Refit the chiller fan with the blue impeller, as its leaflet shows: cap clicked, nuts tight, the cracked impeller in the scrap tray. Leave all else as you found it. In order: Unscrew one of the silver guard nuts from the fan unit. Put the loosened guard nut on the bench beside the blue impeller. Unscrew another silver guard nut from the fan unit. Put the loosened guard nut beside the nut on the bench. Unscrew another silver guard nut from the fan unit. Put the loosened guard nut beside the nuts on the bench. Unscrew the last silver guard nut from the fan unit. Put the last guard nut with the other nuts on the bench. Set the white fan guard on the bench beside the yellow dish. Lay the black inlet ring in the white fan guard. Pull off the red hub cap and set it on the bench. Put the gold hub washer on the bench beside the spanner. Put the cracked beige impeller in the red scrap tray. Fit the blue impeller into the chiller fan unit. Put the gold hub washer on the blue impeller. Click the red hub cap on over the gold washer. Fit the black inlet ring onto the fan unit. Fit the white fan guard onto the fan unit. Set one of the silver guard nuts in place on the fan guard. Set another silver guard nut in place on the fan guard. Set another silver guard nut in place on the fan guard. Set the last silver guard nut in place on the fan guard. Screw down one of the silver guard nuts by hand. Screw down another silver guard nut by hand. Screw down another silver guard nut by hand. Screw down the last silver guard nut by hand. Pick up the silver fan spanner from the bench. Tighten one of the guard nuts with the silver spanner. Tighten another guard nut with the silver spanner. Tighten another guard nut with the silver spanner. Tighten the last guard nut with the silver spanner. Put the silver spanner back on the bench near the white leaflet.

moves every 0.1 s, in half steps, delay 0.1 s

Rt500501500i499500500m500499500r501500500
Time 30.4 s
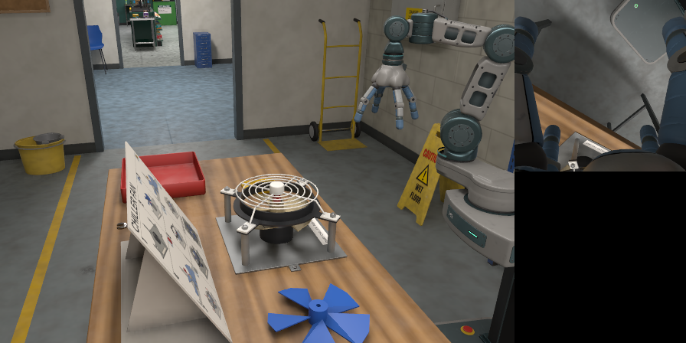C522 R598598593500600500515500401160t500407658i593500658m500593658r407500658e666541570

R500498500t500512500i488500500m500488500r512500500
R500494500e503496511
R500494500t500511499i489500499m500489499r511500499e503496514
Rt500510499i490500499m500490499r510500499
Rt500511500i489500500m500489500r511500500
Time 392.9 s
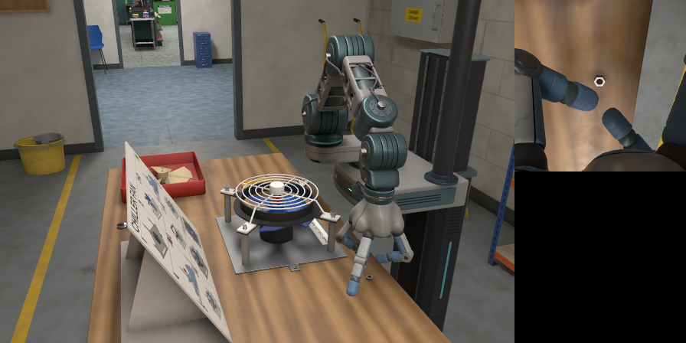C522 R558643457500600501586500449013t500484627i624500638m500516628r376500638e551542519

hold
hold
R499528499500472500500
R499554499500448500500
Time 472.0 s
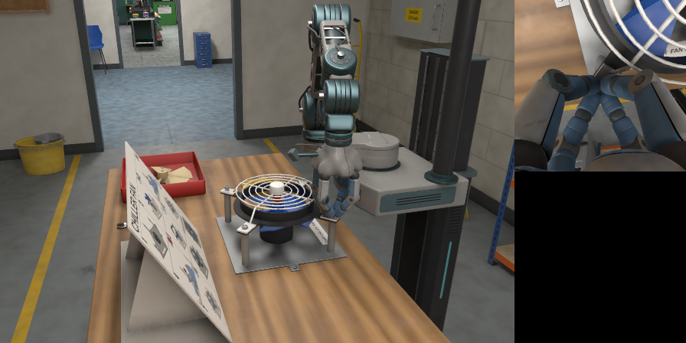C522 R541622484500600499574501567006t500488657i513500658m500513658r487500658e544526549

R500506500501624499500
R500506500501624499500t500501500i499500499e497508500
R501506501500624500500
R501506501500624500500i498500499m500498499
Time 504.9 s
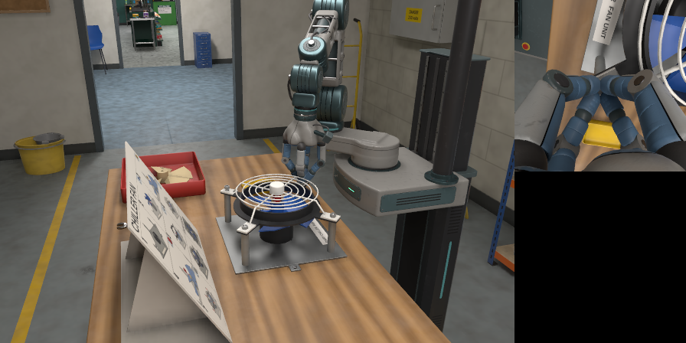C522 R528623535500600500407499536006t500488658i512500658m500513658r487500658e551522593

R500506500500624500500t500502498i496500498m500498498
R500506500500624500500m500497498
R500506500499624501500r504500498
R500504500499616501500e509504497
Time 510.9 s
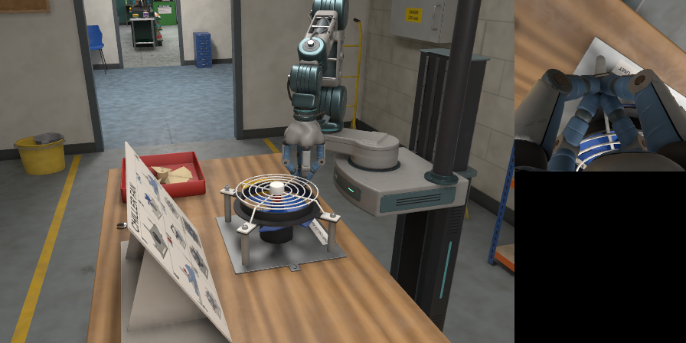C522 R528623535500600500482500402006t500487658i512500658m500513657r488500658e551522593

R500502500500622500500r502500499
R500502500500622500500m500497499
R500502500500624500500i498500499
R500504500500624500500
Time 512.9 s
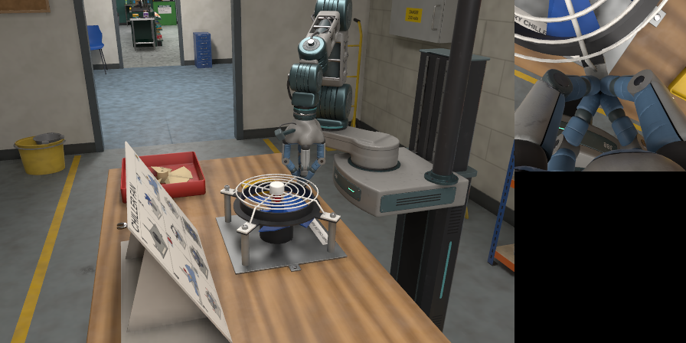C522 R528622535500600500490500600005t500488657i512500658m500512658r488500657e553522593

R500494500500388500500i499500500m500500499r501500500
R500498500500388500500t500501500i500500499m500500499r501500500
R499500499500386500500t500500499i500500499m500500499r501500500
R500502500500386500500m500499500
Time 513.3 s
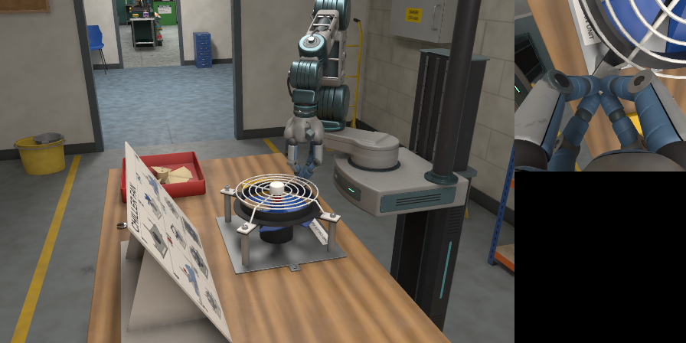C522 R528621535500600500414500551006t500488658i513500657m500513657r488500658e552522594

R500500500500388500500i499500500r500500499
R500500500500388500500t500501500m500499500
R500500500500388500500
R500500500500386500500
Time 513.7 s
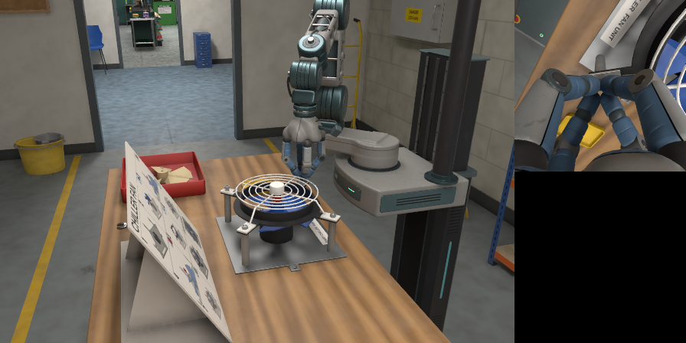C522 R528621535500600500402500481006t500487657i513500658m500513658r487500657e552522595

R500500500501386501500r501500500
R500500500501388501500
R500500500500388500500
R500500500501388499500
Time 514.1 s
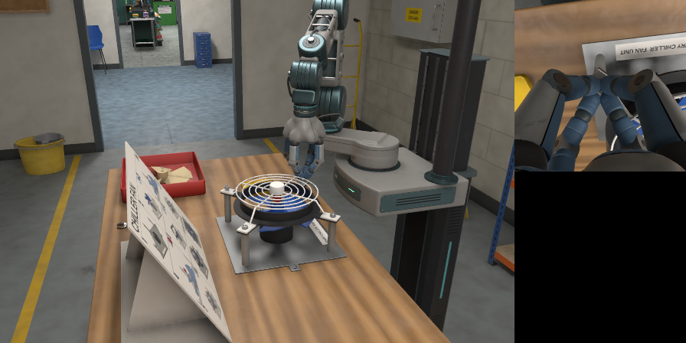C522 R528621535500600500457500410006t500488658i513500658m500513658r487500658e551522595

R500500500501388501500
R500500500500386500500
R500500500500386500500
R500500500500388500500
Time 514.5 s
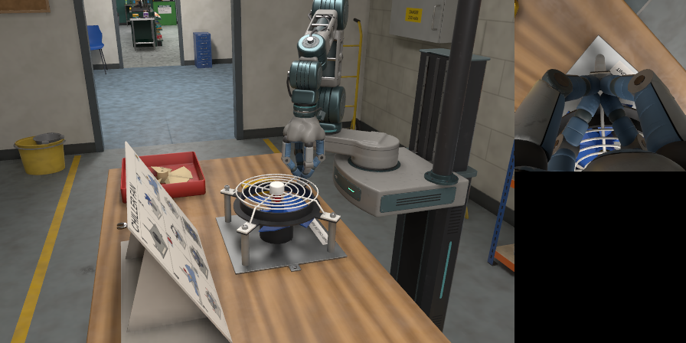C522 R528621535500600500539500408006t500488658i513500658m500513658r487500658e551522595

R500500500500388500500
R500500500500388500500
R500500500501386501500
R500500500501386501500
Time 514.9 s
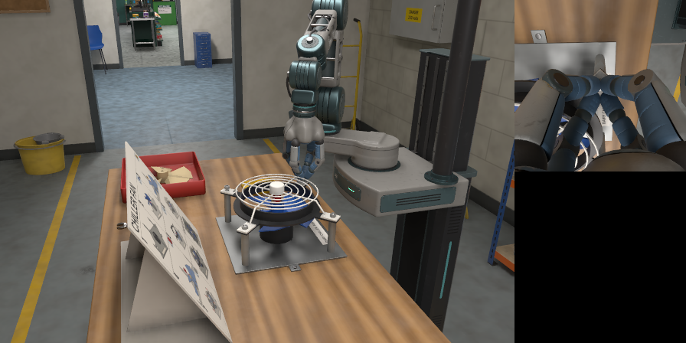C522 R528621535500600500594500466006t500488658i513500658m500513658r487500658e550522594

R500500500500388500500
R500500500500388500500
R500500500500388500500
R500500500500388500500
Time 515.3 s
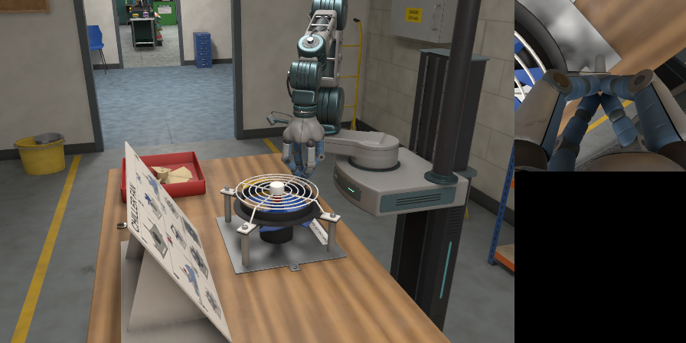C522 R528621535500600500588500547006t500488658i513500658m500513658r487500658e550522594

R500500500500394500500
R500510500500432500500
R500518500500484500500
R500514500499546501500
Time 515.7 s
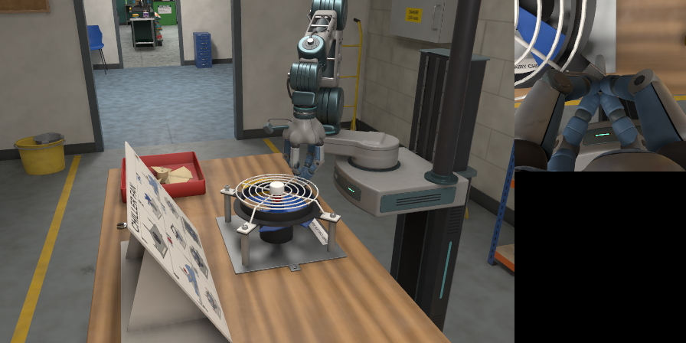C522 R528623535500600501556499583006t500488658i513500658m500513658r487500658e550522593

R500504500499596501500
R500504500500618500500
R500504500500624500500
R500502500500624500500
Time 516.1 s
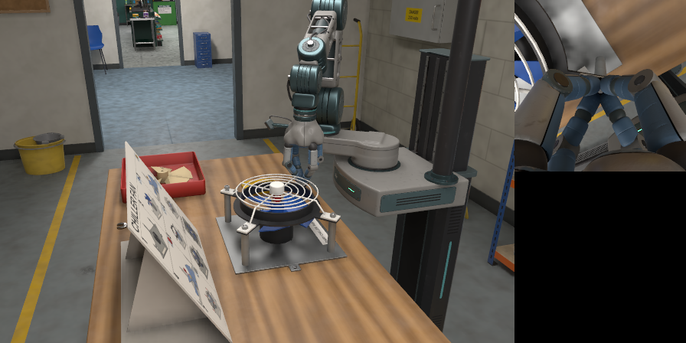C522 R528623535500600500598500520006t500488658i513500658m500513658r487500658e550522594

R500502500500624500500
R500504500500624500500
R500504500500624500500i498500499m500498499r502500499
R500502500500624500500
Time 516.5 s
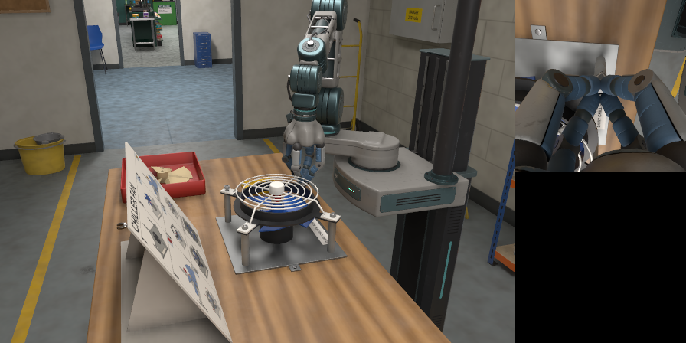C522 R528623535500600500583500445006t500487658i513500658m500513658r487500658e550522594

R500502500500624500500
R500504500500624500500
R500504500500622500500e506498494
R500502500500622500500m500498500e509498494
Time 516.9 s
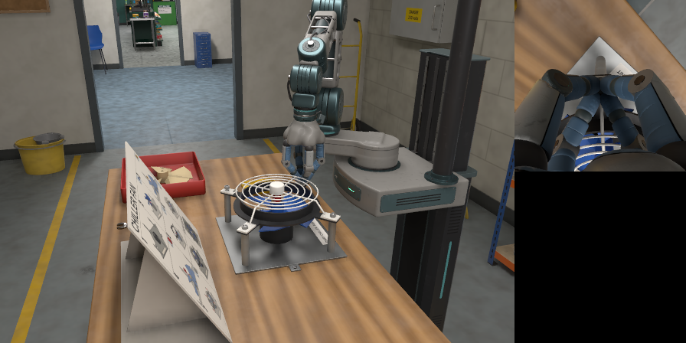C522 R528623535500600500509500400006t500487658i513500658m500513657r487500658e550522594

R500502500500624500500i498500499e509498494
R500504500500624500500e509496494
R500504500500624500500t500502499m500498499r502500499e507496493
R500502500500624500500e509494494
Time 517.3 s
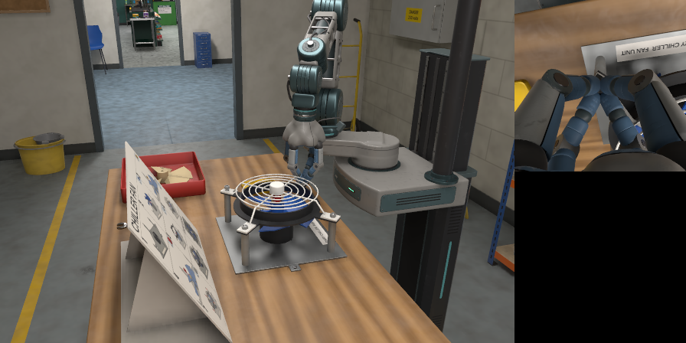C522 R528623535500600500420500440006t500487658i512500658m500512658r487500658e550523593

R500502500499624501500i498500499r503500499e509494494
R500504500499624501500e509494494
R500502500500624500500m500498499e511494494
R500502500500624500500e513494493
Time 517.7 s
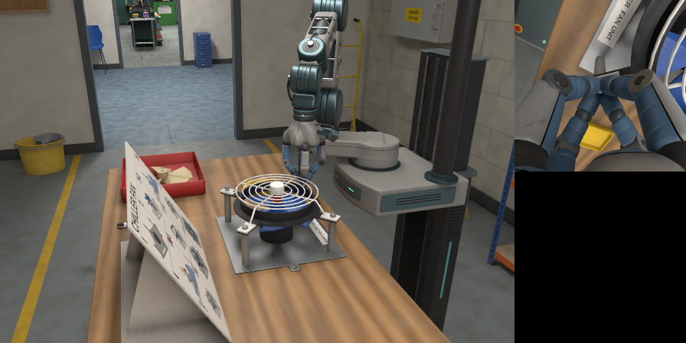C522 R528623535500600500403500525005t500488657i512500657m500512658r488500658e551523593

R500504500500624500500e511494494
R501502501499624501500i499500500m500497499e511492494
R500502500499622501500e510492493
R500502500499622501500e511492492
